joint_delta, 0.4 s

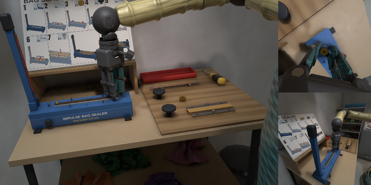R joints 105 38 75 103 -80 -82 -121, 736 -101 95, 0 0 -100, -8 100 0, 33. Torso joints 534. Base. Camera 81 422 435, 66 -64 -40, -72 -69 -7

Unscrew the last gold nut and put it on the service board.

R518495477499514513971500 T499 B500500500
